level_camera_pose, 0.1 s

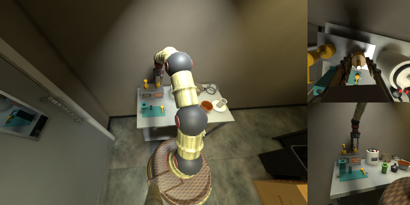R 43 753 727, 0 100 -1, 94 0 34, 48. Camera 933, 0 83 55, 100 0 0
R511688432500600499594500534048

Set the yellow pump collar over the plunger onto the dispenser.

R511689432500600499594500534039
